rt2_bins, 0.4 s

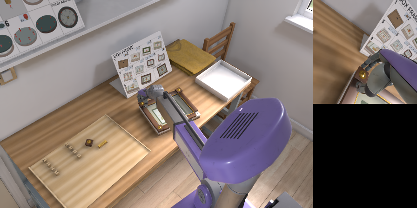R 821 -181 63, 2 1 -100, 100 -10 2, 41, tips 15 19 122, 24 75 123, 6 75 123, -8 28 65, -17 31 57. Base. Camera -173 553 1390, 52 -44 -73, -60 -80 6

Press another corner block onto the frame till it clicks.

0 128 128 128 128 128 128 125 128 128 128 128 128 128 128 128 128 127 129 136 127 129 134 128 128 128
